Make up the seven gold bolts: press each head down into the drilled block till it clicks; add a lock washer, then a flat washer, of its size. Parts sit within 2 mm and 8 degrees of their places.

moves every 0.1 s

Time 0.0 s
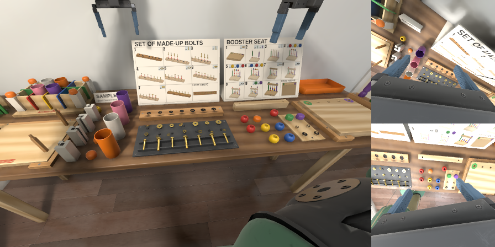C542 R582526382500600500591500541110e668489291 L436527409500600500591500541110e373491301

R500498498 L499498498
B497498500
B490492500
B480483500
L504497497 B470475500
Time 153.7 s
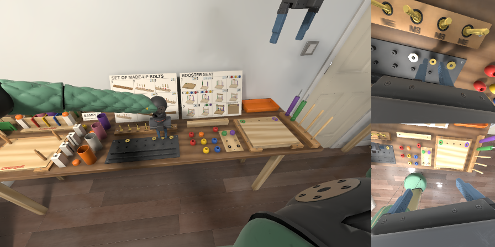C542 R582526382500600500591500541110e668489290 L466651389500600500599500512027e373545319

L499505499
L500502498
hold
hold
L500498499500500500473
hold
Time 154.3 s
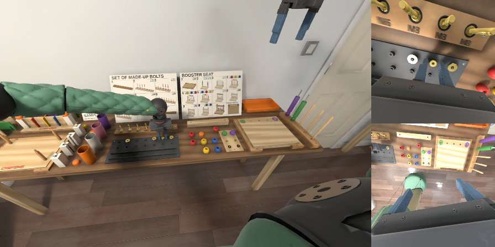C542 R582526382500600500591500541110e668489290 L466653389500600500599500512027e373546319

hold
hold
L499498499
hold
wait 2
L498489499
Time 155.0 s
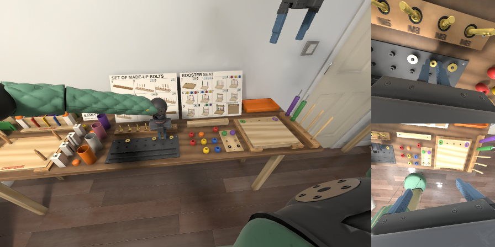C542 R582526382500600500591500541110e668489290 L466652389500600500599500512017e373546319

L494478501
L480473507
L466474512
L455476517e483492488
L453478519e485494489
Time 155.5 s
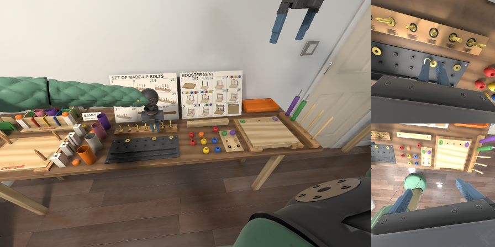C542 R582526382500600500591500541110e668489290 L454641394500600500599500512017e366540314

L456483523e490500493
L465489525e498505499
L479497524e507508506
L492504519
L499506510
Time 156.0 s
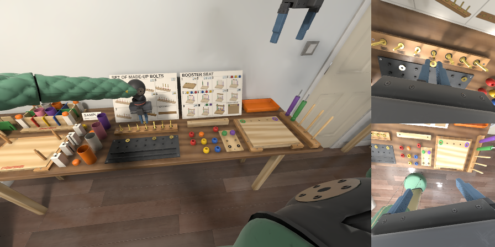C542 R583526382500600500591500541110e668490290 L439637405500600500599500512017e364540312

L499504503
L498503498
L499503498
L500503498
L500503499
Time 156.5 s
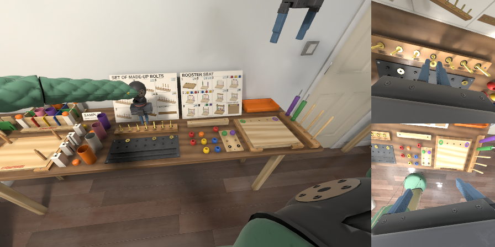C542 R582526382500600500591500541110e668489290 L439640407500600500599500512017e365542313

hold
hold
hold
hold
L499508499
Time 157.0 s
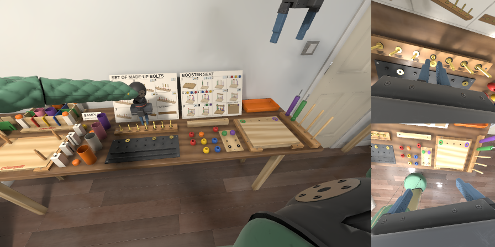C542 R582526382500600500591500541110e668489290 L439641407500600500599500512017e364542313

L500517499
L500520499
L500517499
L500511498
L500504498500500500510
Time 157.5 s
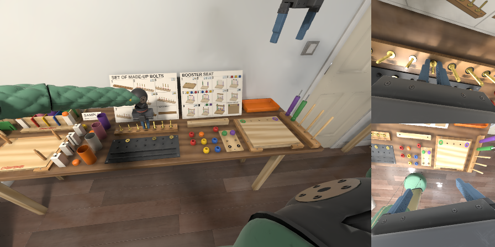C542 R582526382500600500591500541110e668489290 L439650407500600500599500512017e365547314

hold
hold
hold
hold
hold
L500494488500500500506
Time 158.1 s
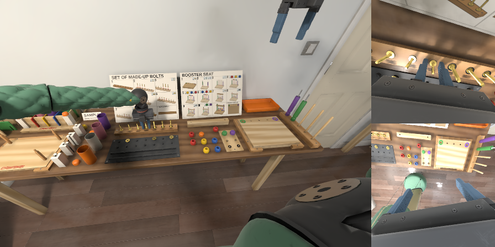C542 R582526382500600500591500541110e668489290 L439650407500600500599500512027e366548314

L498489476
L485487466e479490484
L468489463e470488475
L456492463
L454495466
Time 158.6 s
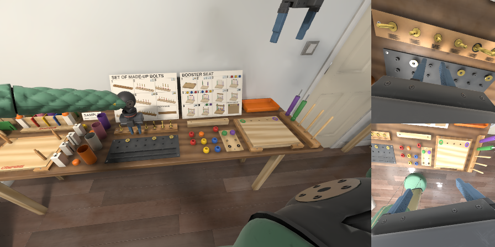C542 R582526382500600500591500541110e668489290 L426645390500600500599500512033e352541303

L461498473
L474502482
L487502490
hold
hold
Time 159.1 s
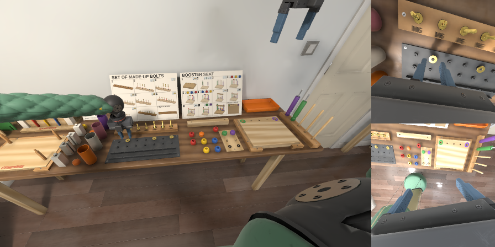C542 R583526382500600500591500541110e669490290 L417646383500600500599500512033e343541293

hold
L499506499
L499513499
L499514499e505510507
L500509499e505505506
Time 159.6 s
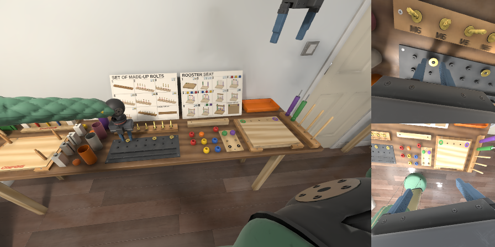C542 R583526382500600500591500541110e669490290 L417651383500600500599500512033e343544294

L500505499
hold
L500499499
L500499499500500500467
hold
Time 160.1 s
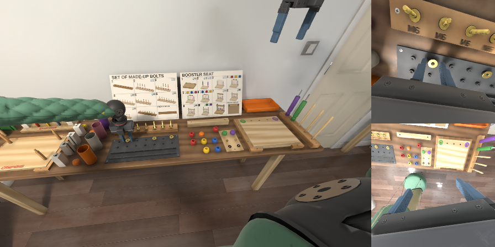C542 R583526382500600500591500541110e668490290 L417652383500600500599500512033e344543294

hold
hold
hold
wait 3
L500489499
L504479501
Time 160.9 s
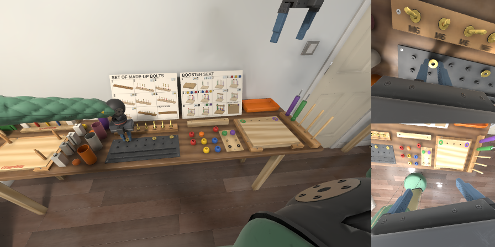C542 R583526382500600500591500541110e669490290 L417649383500600500599500512023e344543294

L518474508
L534476515
L543479520e532497531
L546482522e535498532
L547483522e538497532
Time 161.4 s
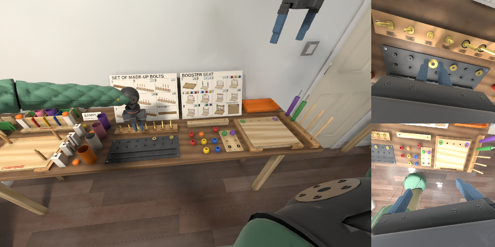C542 R583526382500600500591500541110e668490290 L436639393500600499599501512023e354539304

L546484522
L539485526
L531489528501500499500
L517496525
L504503519
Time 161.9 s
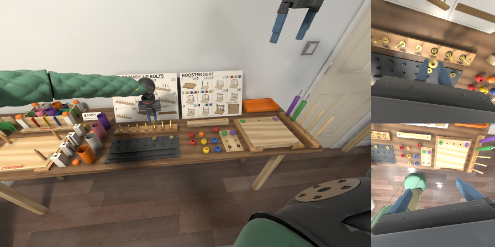C542 R582526382500600500591500541110e668489290 L451635407500600500599500512023e370539316

L499505511
L498504502
L499503498
L500503498
L500503499
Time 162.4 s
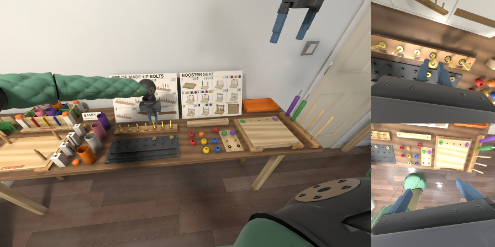C542 R582526382500600500591500541110e668489290 L451638408500600500599500512023e372541318

L500503499
L499502499
hold
hold
hold
L500509498
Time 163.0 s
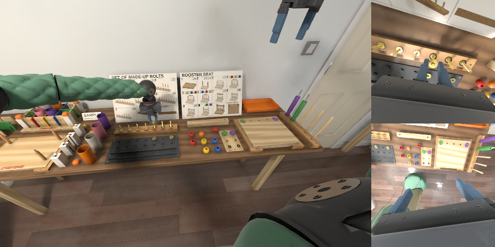C542 R582526382500600500591500541110e668489290 L451639408500600500599500512023e372542318

L500519499e510513507
L500525499e510516507
L500521499
L499513498
L499505498500500500510
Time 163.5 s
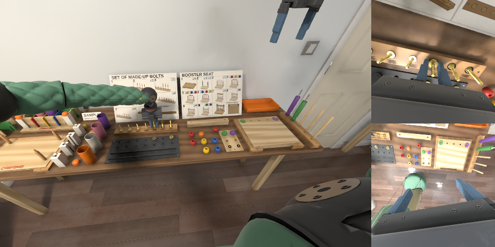C542 R582526382500600500591500541110e668489290 L451649408500600500599500512023e373547319

hold
hold
hold
hold
hold
L501494489
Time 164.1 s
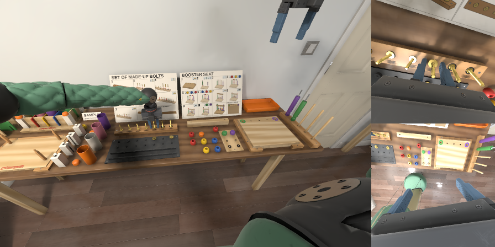C542 R582526382500600500591500541110e668489290 L451650408500600500599500512033e373547319

L502489476
L503486463
L504487455
L504493458
L502500469500500500500
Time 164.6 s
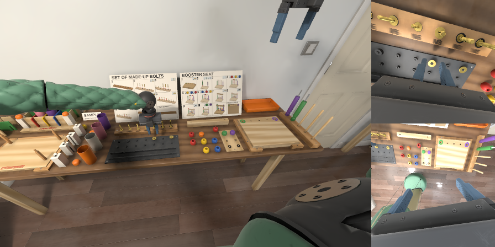C542 R582526382500600500591500541110e668489290 L454645390500600500599500512033e365542314

L501502484
hold
hold
L500498498
L500499498
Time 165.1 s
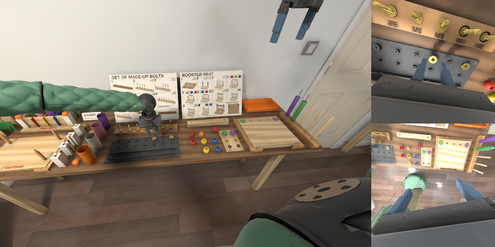C542 R582526382500600500591500541110e668489290 L454646387500600500599500512033e364541312

L499505498e506505505
L499512499
L500513499
L500511499
L500506499
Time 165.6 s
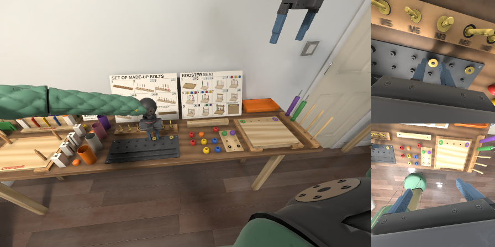C542 R582526382500600500591500541110e668490290 L454652387500600500599500512033e365544313

L499502499
hold
L499499499500500500467
hold
hold
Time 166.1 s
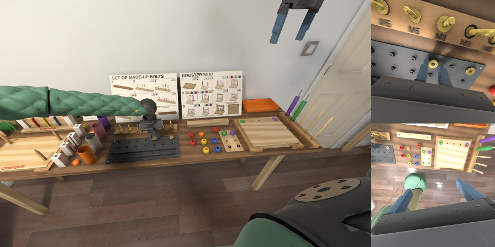C542 R582526382500600500591500541110e668490290 L454653388500600500599500512023e365545314

L500498499
hold
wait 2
L501487500
L503475503
L512466516
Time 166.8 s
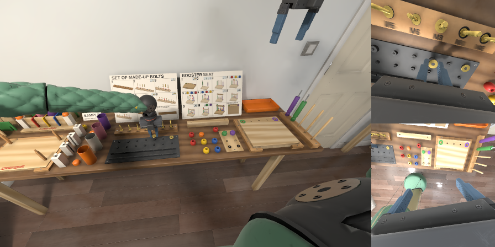C542 R582526382500600500591500541110e668490290 L455647389500600500599500512023e365543313

L521464529
L525469538
L521475540e537500522
L511489534e530503517
L502499524e520510512
